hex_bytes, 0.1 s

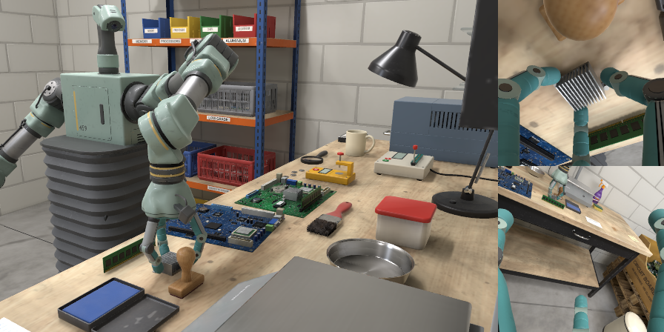R -753 181 1078, 74 7 -67, -67 1 -74, 142, tips 0 -82 147, 71 41 147, -71 41 147. L -138 361 701, 0 100 0, -51 0 -86, 50, tips 0 32 147, 29 -17 147, -29 -17 147. Camera 383, 0 25 97, 100 -1 0

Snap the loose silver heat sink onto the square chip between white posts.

800800800800800800000800800800800800800800800800800800800800800800B948007E68007EC80C80081380B800
